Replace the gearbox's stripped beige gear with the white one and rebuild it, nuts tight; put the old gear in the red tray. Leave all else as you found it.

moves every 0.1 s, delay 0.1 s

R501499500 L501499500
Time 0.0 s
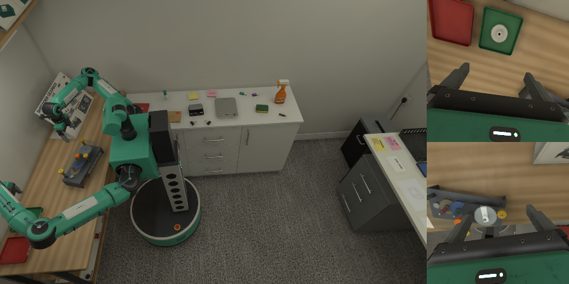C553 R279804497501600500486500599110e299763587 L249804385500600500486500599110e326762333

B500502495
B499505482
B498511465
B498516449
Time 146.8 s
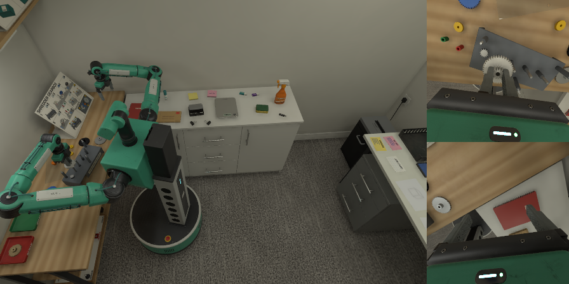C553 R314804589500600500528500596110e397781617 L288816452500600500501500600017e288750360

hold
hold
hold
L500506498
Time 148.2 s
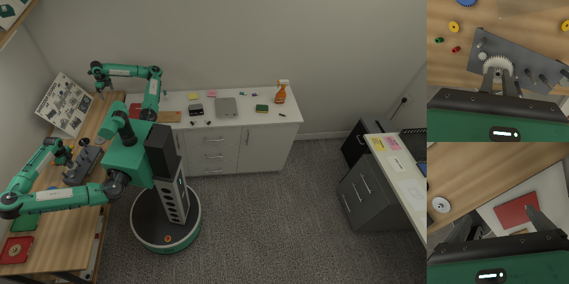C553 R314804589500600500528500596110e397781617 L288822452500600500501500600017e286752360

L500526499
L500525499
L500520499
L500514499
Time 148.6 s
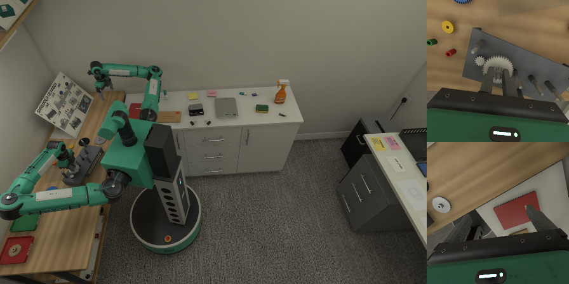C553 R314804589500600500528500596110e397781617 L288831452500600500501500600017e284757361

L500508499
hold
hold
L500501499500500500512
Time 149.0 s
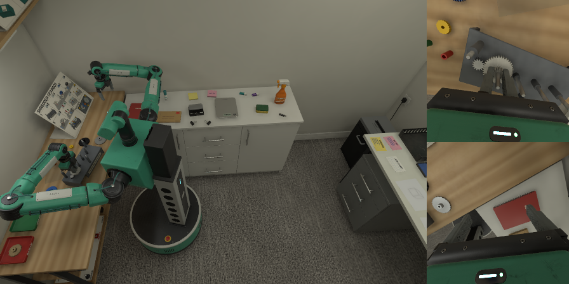C553 R314803589500600500528500596110e397781617 L288835452500600500501500600017e283759361

hold
L501501499
hold
L501492499
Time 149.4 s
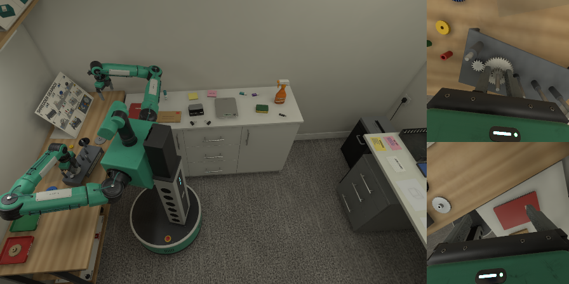C553 R314804589500600500528500596110e397781617 L288836452500600500501500600029e283759362

L501480499e505489499
L501467499500500500504e508483497
L501458499e509481496
L493459493500501500500
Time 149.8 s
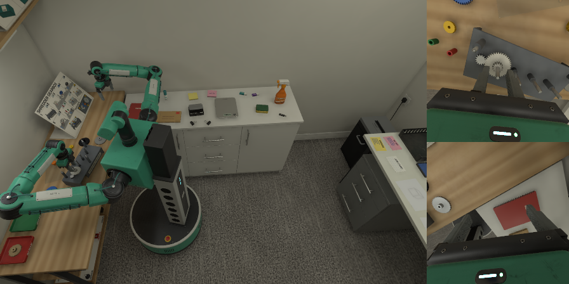C553 R314804589500600500528500596110e397782617 L288826452500600500501500600033e285755361

L480468483500504500500
L467481473500506500500
L458491467500506500500
L455499465500506500500e507513477
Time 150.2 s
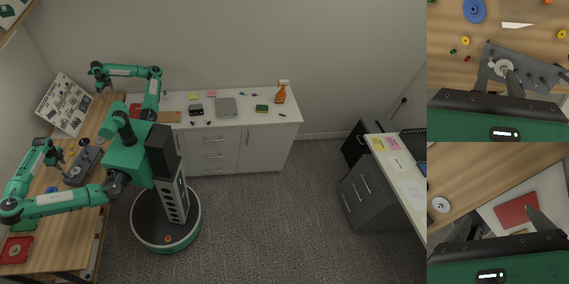C553 R314804589500600500528500596110e397781617 L278814445500600500507500600033e289753354

L455504464499507500500e506513480
L458512466499507501500e504516483
L462525470500507501500e501519487
L470538477500505501500
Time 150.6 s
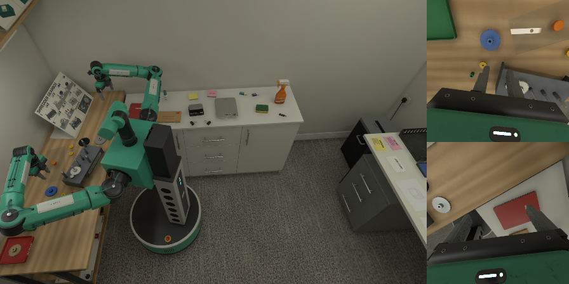C553 R314804589500600500528500596110e397781617 L259818431500600500517500599033e292759344

L482548486
L493548493500501500500
L498538497
L500524499
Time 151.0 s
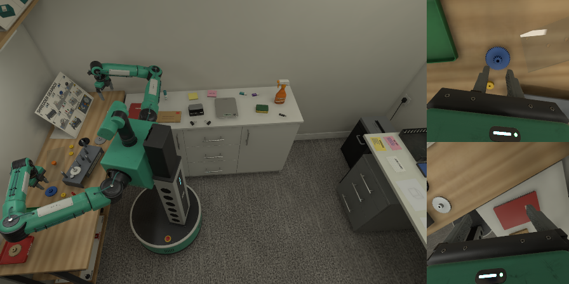C553 R314804589500600500528500596110e397781617 L252837426501600500521499598033e290768342

L502510500500500501500
hold
hold
hold
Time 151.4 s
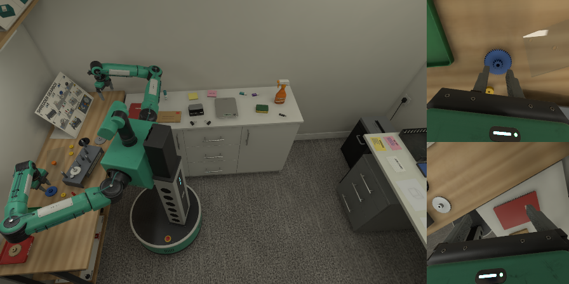C553 R314803589500600500528500596110e397781617 L252841426500600500521500598033e289771342

L500507499
L500515500e497504503
L500519500e496505504
L500518499
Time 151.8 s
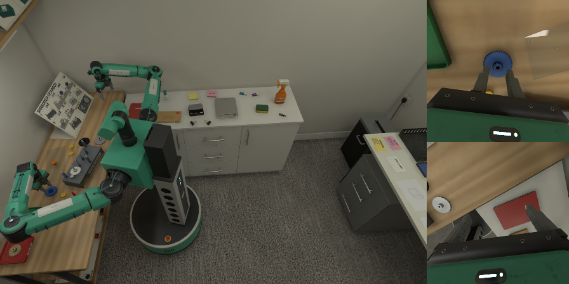C553 R314803589500600500528500596110e397781617 L252845426500600500521500598033e289772342

L501515499
L501510499
L501505499
hold
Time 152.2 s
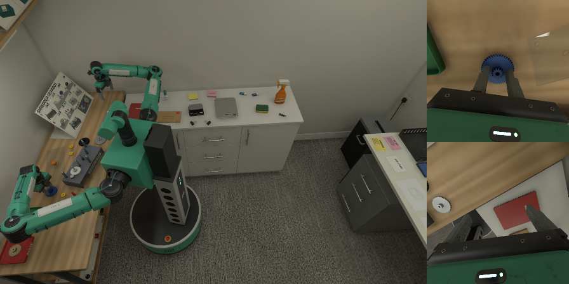C553 R314804589500600500528500596110e397781617 L252851426500600500521500598033e288775343

hold
L501499500500500500466
hold
hold
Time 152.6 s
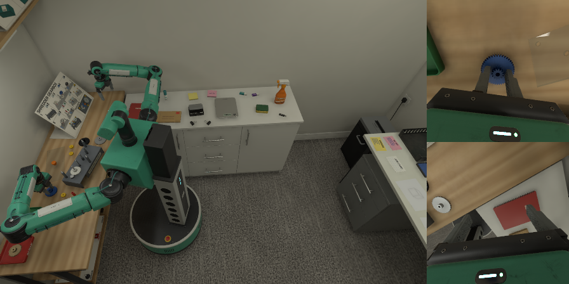C553 R314804589500600500528500596110e397781617 L252851426500600500521500598020e288775343

hold
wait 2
L501488499
L501475499
L501460499
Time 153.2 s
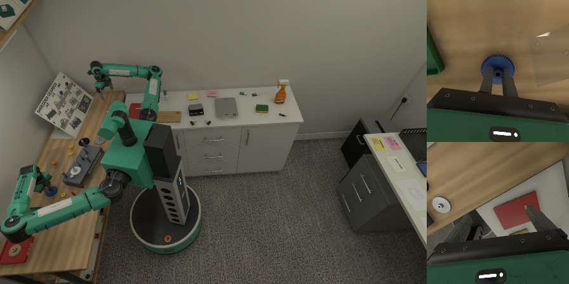C553 R314804589500600500528500596110e397781617 L252850426500600500521500598018e288774342

L501452499e505479501
L502447500e506475502
L505448503
L511451510
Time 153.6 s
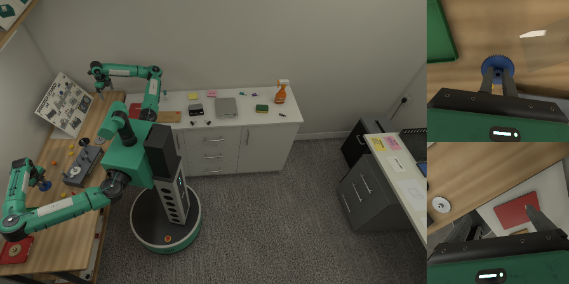C553 R314804589500600500528500596110e397781617 L252831426500600500521500598018e291766342

L519457517
L527469525
L533479532e494483521
L537490535e493483524
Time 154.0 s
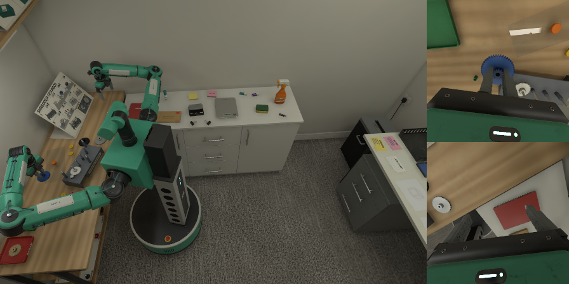C553 R314803589500600500528500596110e397781617 L259814433500600500521500598018e291759345

L538496536
L538499536
L538499536
L538500535e492488533
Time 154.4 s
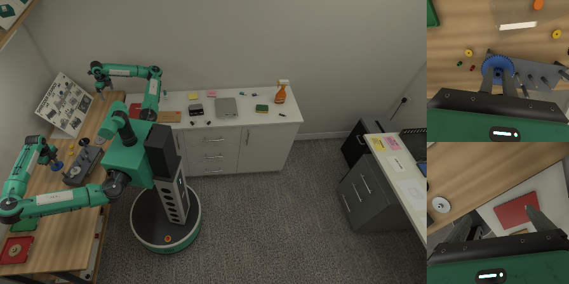C553 R314804589500600500528500596110e397781617 L275811448500600500521500598018e288752356

L535501532e494488533
L526507523
L515512513
L506511504
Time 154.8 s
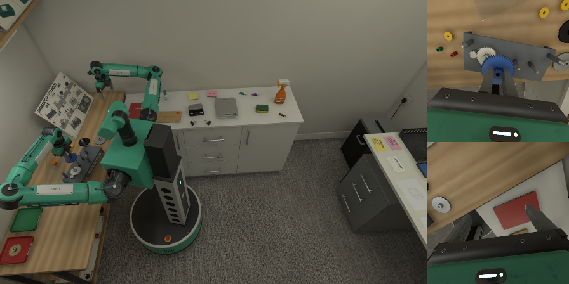C553 R314804589500600500528500596110e397781617 L289812461500600500520501598018e286748369

L501506500
hold
hold
L501499499
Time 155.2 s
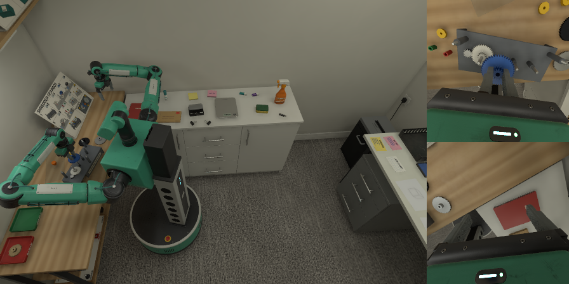C553 R314804589500600500528500596110e397781617 L290816463500600500521500598018e284749371

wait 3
L501499498
hold
L501499498
hold
hold
L501506499
L500513499
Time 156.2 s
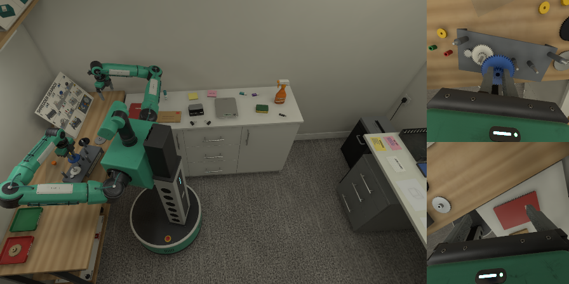C553 R314804589500600500528500596110e397781617 L290816463500600500521500598018e284749370

L500515499
L501511499
L502506499
hold
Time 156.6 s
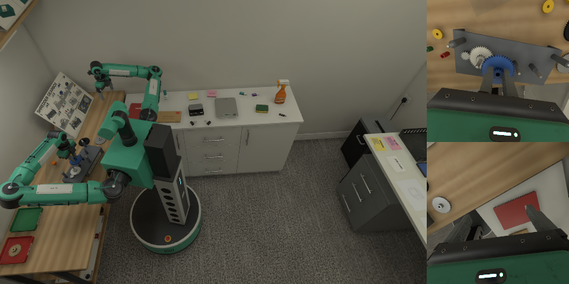C553 R314804589500600500528500596110e397781617 L290821463500600500521500598018e283752371

hold
hold
L500507499
L500516499
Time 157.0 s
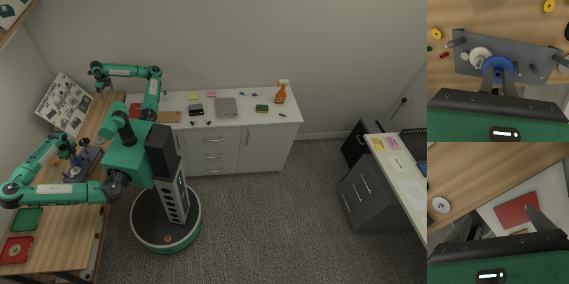C553 R314804589500600500528500596110e397781617 L290822463500600500521500598018e283752371

L501521499e495508503
L501521499e496507503
L501516499
L501511499
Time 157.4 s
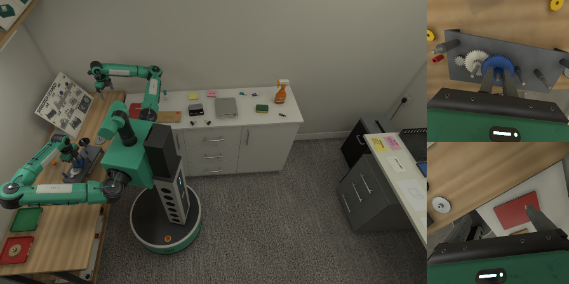C553 R314804589500600500528500596110e397781617 L290831463500600500521500598018e281755372

L501505499
hold
hold
L501501498500500500512
hold
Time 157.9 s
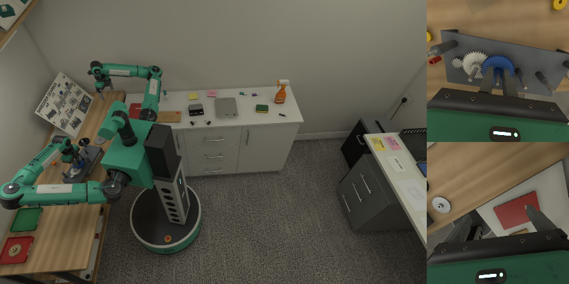C553 R314804589500600500528500596110e397781617 L290833463500600500521500598018e281756373

hold
hold
L501493499
L501483499
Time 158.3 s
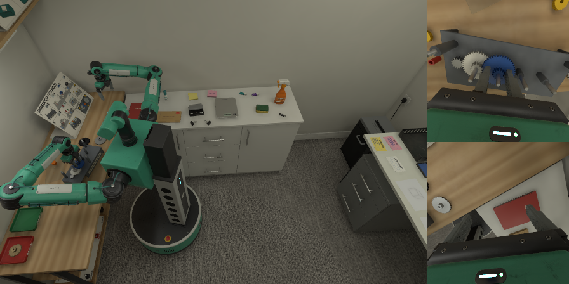C553 R314804589500600500528500596110e397781617 L290833462500600500521500598030e281756372

L500472499500500500504
L501465499
L498464507
L494471522e501486521
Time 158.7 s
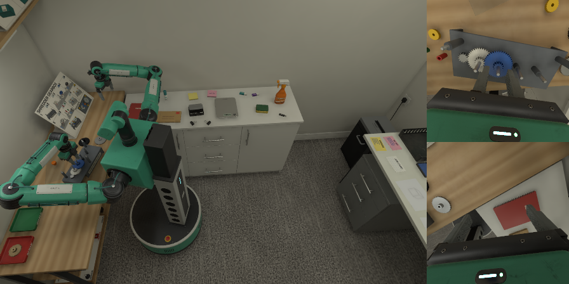C553 R314804589500600500528500596110e397781617 L290823462500600500521500598034e283752371

L490481537e497489537
L487491546
L486497549
L485500549
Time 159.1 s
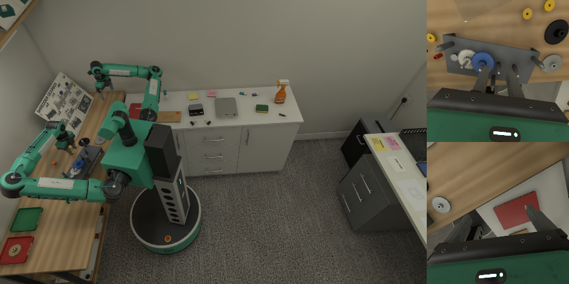C553 R314804589500600500528500596110e397782617 L286814476500600500521500598034e282748384

L485500550e497505551
L485500551e500505552
L485502550e502509551
L485506550e503514551
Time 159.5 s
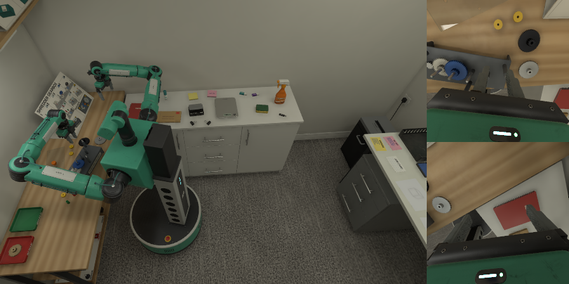C553 R314803589500600500528500596110e397781617 L280814498501600499521501598034e281750405

L486515545e503519548
L489528538e502524541
L492540527e500527531
L495547514e497528519
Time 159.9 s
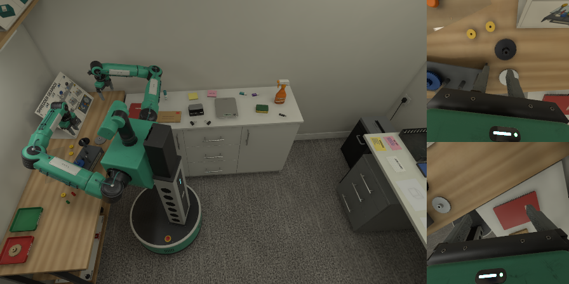C553 R314804589500600500528500596110e397781617 L274821517501600499521501598034e283757425

L498545505e496525510
L500535500e497518505
L500520499
L500508498
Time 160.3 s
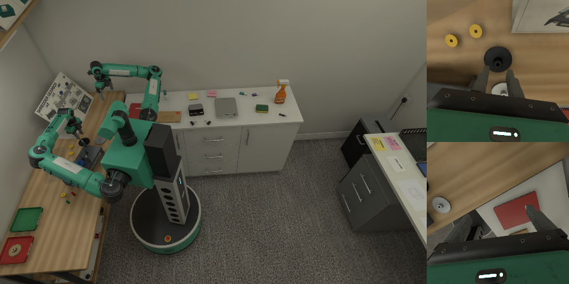C553 R314804589500600500528500596110e397781617 L273839521500600500521500598034e282766430

hold
hold
L501499499
L501505499
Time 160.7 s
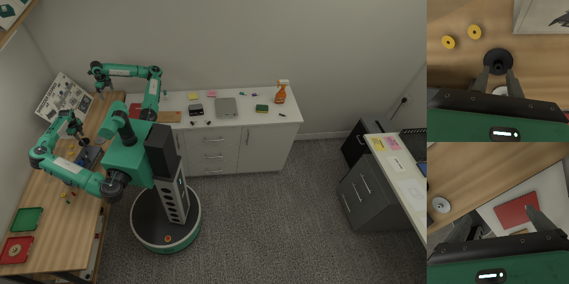C553 R314804589500600500528500596110e397781617 L273841521500600500521500598034e281767430

L501515499
L501520499
L500518499
L500511499
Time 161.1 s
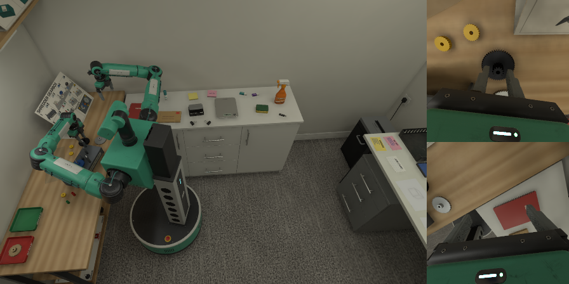C553 R314804589500600500528500596110e397781617 L273847521500600500521500598034e281770431

L501505499
hold
hold
L501499499500500500466
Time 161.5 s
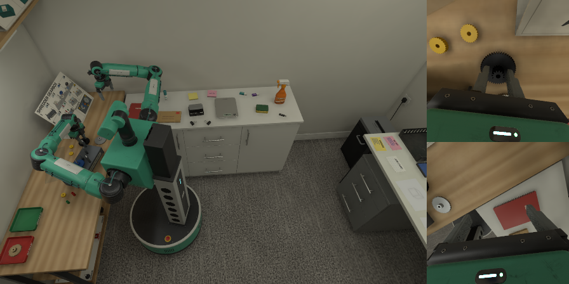C553 R314804589500600500528500596110e397781617 L273850521500600500521500598034e280772431

hold
hold
hold
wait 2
L501485499
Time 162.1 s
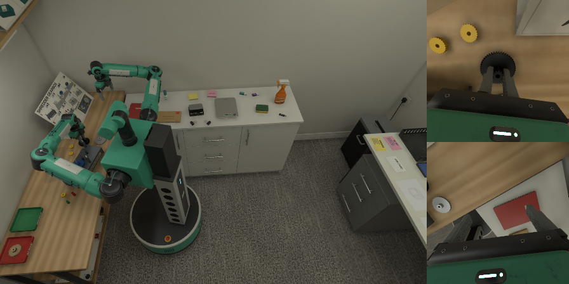C553 R314804589500600500528500596110e397781617 L273850521500600500521500598019e280772431

L501470499e503486499
L500453499e505477498
L501444498e507472497
L502439495e507471494
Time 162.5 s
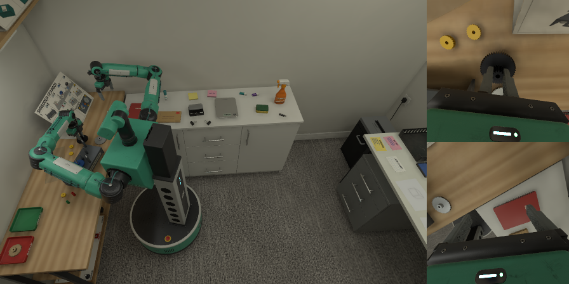C553 R314804589500600500528500596110e397781617 L273839521500600500521500598019e281767430

L505442489e506473490
L510451477e503474478
L516461464e500476466
L520475453e497481455
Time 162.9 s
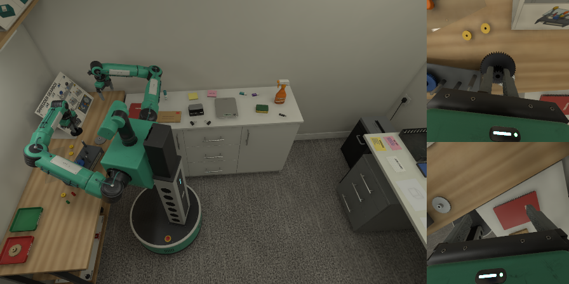C553 R314804589500600500528500596110e397781617 L275816517500600500521500598019e284754424

L523487447e497486451
L524495445e498490449
L524498446e499494450
L524499446500499500500e501495450
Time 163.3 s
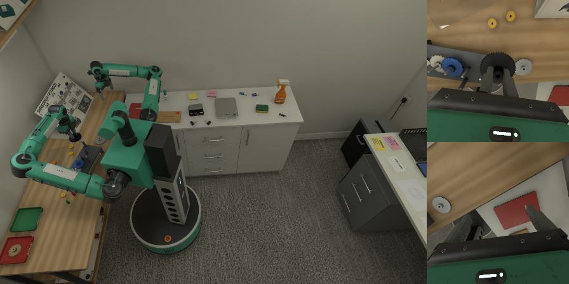C553 R314804589500600500528500596110e397781617 L283810497500600500521500598019e282747404

L523501448e503497452
L518507460e502502465
L511513475e500506480
L505512489e498506493
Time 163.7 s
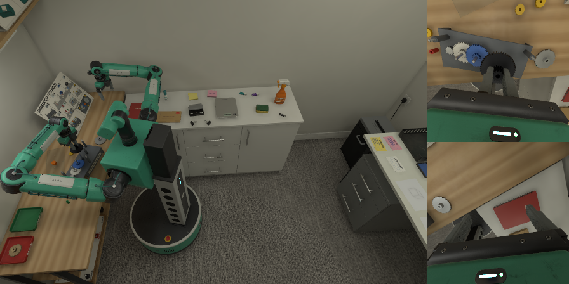C553 R314803589500600500528500596110e397781617 L291811476499600501520500598019e283746384

L502506497e498504499
L501501499e499502501
Le500501500
hold
